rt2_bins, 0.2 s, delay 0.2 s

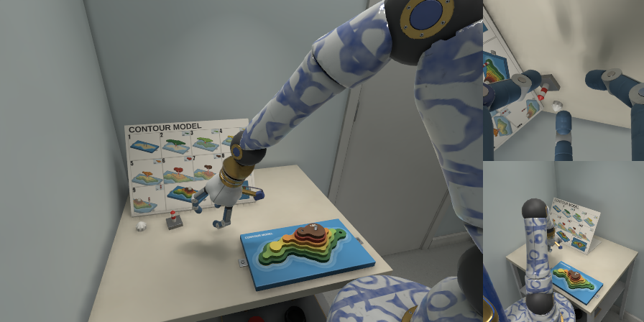R 474 334 105, 35 30 -88, -76 65 -8, 50, tips 0 -33 147, 28 17 147, -28 16 147. Base. Camera -49 376 529, 86 -21 -46, -23 -97 1

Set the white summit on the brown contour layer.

0 143 168 121 117 112 163 166 128 128 128 128 128 128 128 128 128 128 128 128
